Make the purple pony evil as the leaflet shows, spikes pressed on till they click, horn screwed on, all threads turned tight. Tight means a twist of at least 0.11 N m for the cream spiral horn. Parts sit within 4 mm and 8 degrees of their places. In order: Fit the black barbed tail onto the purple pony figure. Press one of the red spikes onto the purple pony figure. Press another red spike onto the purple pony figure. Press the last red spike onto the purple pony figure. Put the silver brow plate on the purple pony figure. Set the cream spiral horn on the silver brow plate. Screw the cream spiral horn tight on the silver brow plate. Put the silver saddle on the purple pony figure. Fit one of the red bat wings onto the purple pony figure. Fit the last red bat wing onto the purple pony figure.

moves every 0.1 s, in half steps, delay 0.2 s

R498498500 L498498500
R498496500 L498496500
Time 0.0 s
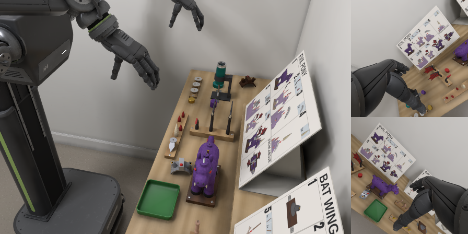C538 R481585398500600500597500478081t513490603i518589604m503590605r489590602l476588586e388536373 L513594500500600500402500522081t513510603i518411604m503410605r489410602l476412586e457552574

R498486500e502488501 L498486500e501488498
R498472500e502474501 L498472500e502474500
R496456501e502458501 L496456501e502458500
R496442501e502448501 L496442501e501448498
R496434501e502444501 L496434501e500442498
R498434500e502442501 L498434500e501442498
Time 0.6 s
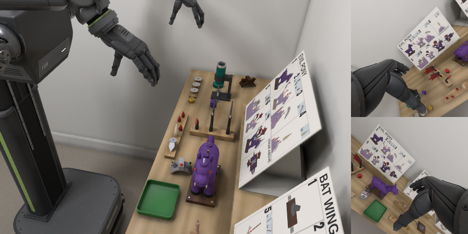C538 R481583398500600500597500478081t513490603i518589604m503590605r489590602l476588586e388533374 L513592500500600500402500522081t513510603i518411604m503410605r489410602l476412586e457549574

R498438500e502442501 L498438500e501442498
R498442500e502442501 L498442500e501444498
R498446500e502444500 L498444500e502444500
R496440501e502442500 L498440500e502444500
R496440501e504442499 L498440500e502442500
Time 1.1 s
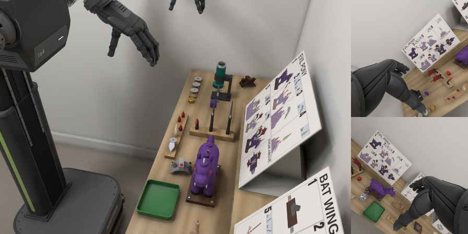C538 R481570398500600500597500478081t513490603i518589604m503590605r489590602l476588586e388521374 L513579500500600500402500522081t513510603i518411604m503410605r489410602l476412586e457538574

R496438501e504440501 L498440500e502440500
R498440500e504440501 L496440501e500440498
R499442502e504442501 L496442501e501442498
R499442502e504442501 L496442501e502444500
R498442500e504442501 L498442500e502444500
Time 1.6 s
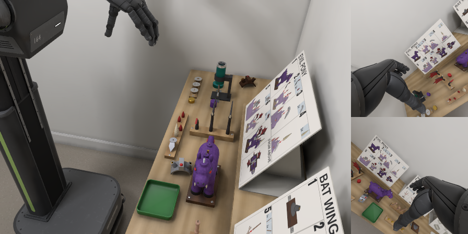C538 R481559398500600500597500478081t513490603i518589604m503590605r489590602l476588586e388510374 L513569500500600500402500522081t513510603i518411604m503410605r489410602l476412586e457526574

R498442500e502442501 L499442502e502442500
R496446501e502444500 L498446500e502444500
R496456501e504446499 L498456500e502446500
R496470501e504460499 L498470500e504462499
hold
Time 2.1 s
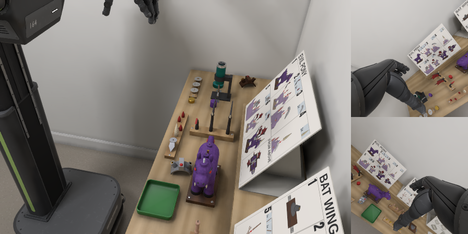C538 R481547398500600500597500478081t513490603i518589604m503590605r489590602l476588586e388499374 L513556500500600500402500522081t513510603i518411604m503410605r489410602l476412586e457515574

hold
hold
hold
B502498500
B507491500
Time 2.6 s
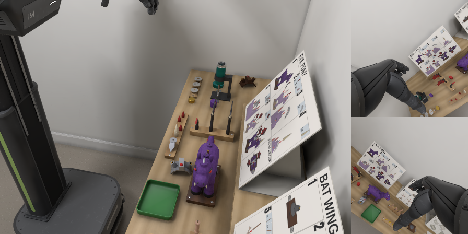C538 R481544398500600500597500478081t513490603i518589604m503590605r489590602l476588586e388494373 L513553500500600500402500522081t513510603i518411604m503410605r489410602l476412586e457510574

B515481499
B522470499
L502500485 B529461498
B535454498
B539449498
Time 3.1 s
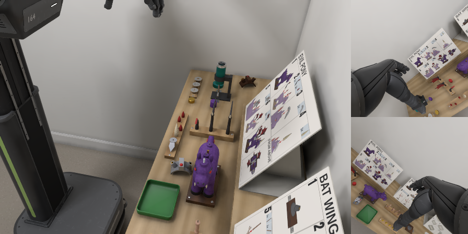C538 R485543389500600500597500477081t513490603i518589604m503590605r489590602l476588586e392494366 L517553491500600500403500522081t513510603i518411604m503410605r489410602l476412586e461510566

B541446498
B541446498
B539448498
B536452498
B531458498
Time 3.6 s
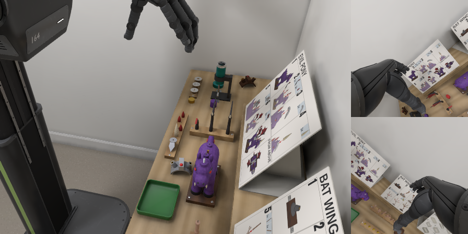C538 R499544356500600500597500477081t513490603i518589604m503590605r489590602l476588586e404494336 L532553458500600500403500523081t513510603i518411604m503410605r489410602l476412586e475510536

B525467498
B518476499
B511487500
hold
hold
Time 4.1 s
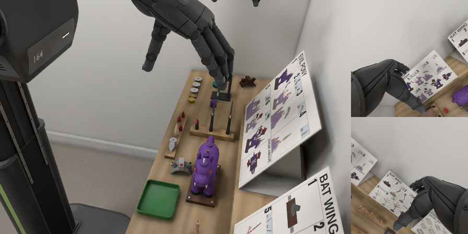C538 R507544334500600501597500476081t513490603i518589604m503590605r489590602l476588586e413493314 L541553436500600501403500524081t513510603i518411604m503410605r489410602l476412586e484510514

hold
hold
hold
hold
hold
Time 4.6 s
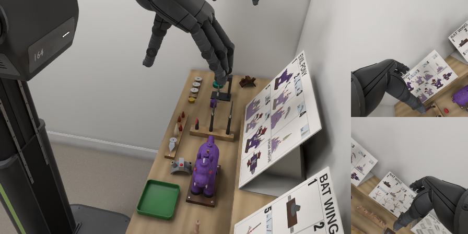C538 R507543336500600500597500476081t513490603i518589604m503590605r489590602l476588586e414494312 L540553438500600500403500524081t513510603i518411604m503410605r489410602l476412586e485510512

hold
hold
hold
hold
hold
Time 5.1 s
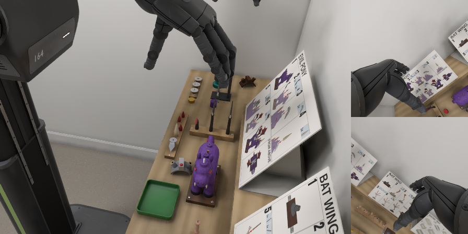C538 R507543336500600500597500476081t513490603i518589604m503590605r489590602l476588586e414494312 L541553437500600500403500524081t513510603i518411604m503410605r489410602l476412586e485510512

hold
Li499500500m500506500r500501500
Li498500500m500528495r500517501l501507503
Li496500500m501547477r501544490l503531505
Li496500500m502544463r502553464l506551489
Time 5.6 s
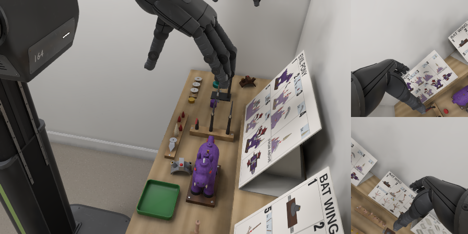C538 R507544335500600500597500476081t513490603i518589604m503590605r489590602l476588586e414494312 L541553437500600500403500524081t513510603i518411604m503412605r489410602l476412586e485510512

Lm502525466r502538456l505546465
Lr501514467l504524460
Lm500502493r501502487l501504475
Lm500500495l500499491
L497500503t500498501i500503501r500499496
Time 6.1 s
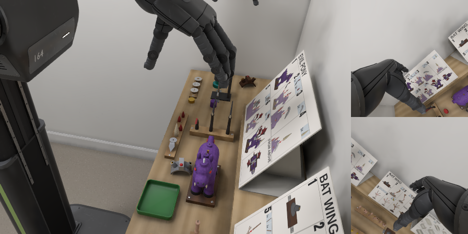C538 R507543336500600500597500476081t513490603i518589604m503590605r489590602l476588586e414494312 L541553437500600500403500524060t513511603i513412604m505463567r491467562l483468559e485510512

L495510505t500492501i500509501
L493526512t500489501i500512501
L489558522t500488501i500510500
L488586532
L485612543i500506499e496552540
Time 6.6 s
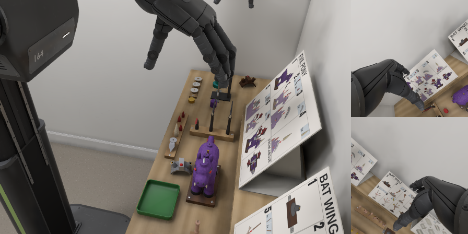C538 R507543335500600500597500476081t513490603i518589604m503590605r489590602l476588586e414494312 L540554438500600500403500524050t513505604i513421607m505463562r492466556l482467550e485511513

L482628550t500497498i500510499e493558543
L479634553t500493499i500511500
L479638551t500490500e493584543
L479638551t500489500i500505500e491586542
L479640551t499500500i500502500e488588539
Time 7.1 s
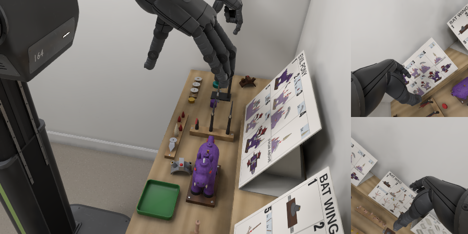C538 R507543336500600500597500476081t513490603i518589604m503590605r489590602l476588586e414494312 L538578447500600500403500523030t513492604i513436605m505463562r492466556l482467550e484521520

L479640553t500491499i501512498m500500499r500500499l500500499e483582536
L479640553t500499500i500502500m500500501r500501500e481580530
L479638553t500495500i499500500m500500501r500501500e480578526
L479638551t500491499i500505499m501500500r500500499
L479638553t500498500i499498500m501500500r500499500l500500501
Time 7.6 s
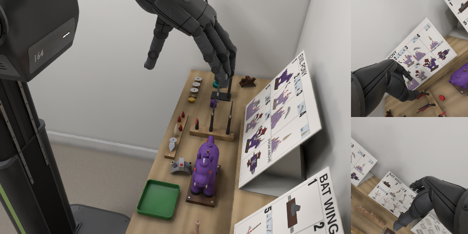C538 R507543336500600500597500476081t513490603i518589604m503590605r489590602l476588586e414494312 L534605457500600500403500524017t513483604i514444605m505463562r492467555l482467550e482538528

L479640553m500501500
L479640551m499500500
L479638551
L479638553
L479638551
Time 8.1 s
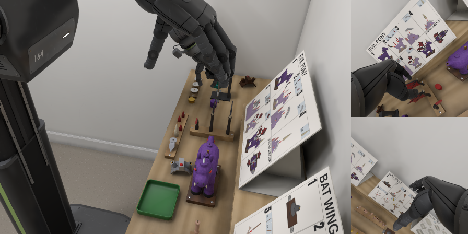C538 R507543336500600500597500476081t513490603i518589604m503590605r489590602l476588586e414494312 L531630466500600500403500524015t513480604i513441605m505464562r492466555l482467550e479550531

L481634546
L485624537499498498500
L488598524
L493570512
L495540505
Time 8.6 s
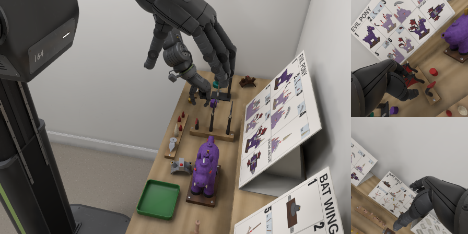C538 R507543336500600500597500476081t513490603i518589604m503590605r489590602l476588586e414494312 L528659476500600500403500523016t513481604i513441605m505463562r492466556l482467550e479561529

hold
hold
hold
hold
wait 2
L498498499
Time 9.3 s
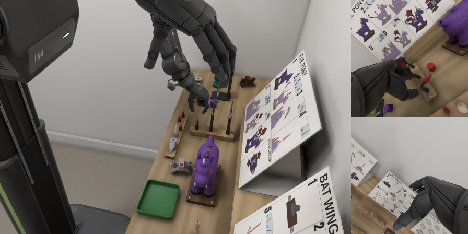C538 R507543336500600500597500476081t513490603i518589604m503590605r489590602l476588586e414494312 L527667477500600500403500523016t513481604i513441605m505463562r492466556l482467550e480567527

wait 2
L498506499502502501500
L498518499502504501500
L498538499504504501500
L498556499504504501500
L498562499e516538467
L498560501
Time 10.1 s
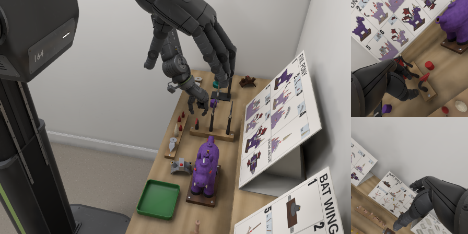C538 R507543336500600500597500476081t513490603i518589604m503590605r489590602l476588586e414494312 L527670477499600501403499524016t513481604i513441605m505463562r492466556l482467550e481568526

L498548499
L498536499
L498522501500500500500
hold
hold
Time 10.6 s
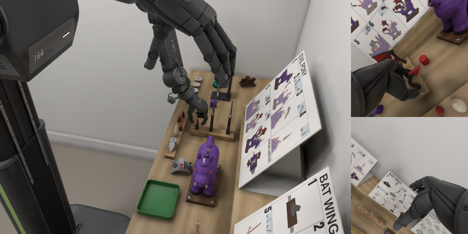C538 R507543336500600500597500476081t513490603i518589604m503590605r489590602l476588586e414493312 L527680477499600502403499525016t513481604i513441605m505463562r492466556l482467550e482575520

Lt500497500i500502500
Lt500494500i500504500
Li500504500
Lt500495500i500504500
Lt500496500i500504500
